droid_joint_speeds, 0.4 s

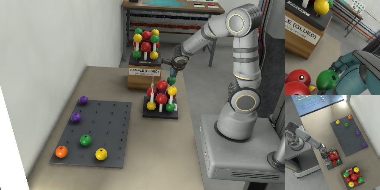R joints 9 7 -36 130 -56 28 111, 293 -321 145, 17 -4 -99, -25 -97 0, 37, tips 13 13 104, 18 63 105, 4 63 105. Torso joints 571. Base. Camera 396 811 747, 3 -85 -53, -100 -6 4

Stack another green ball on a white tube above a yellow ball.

[0.00, 0.01, 0.00, -0.01, 0.00, -0.01, 0.00, 0.73, 0.003, -0.001, 0.000, 0.000, 0.000, 0.000, 0.000, 0.000, 0.000, 0.000, 0.000, 0.000, 0.000]
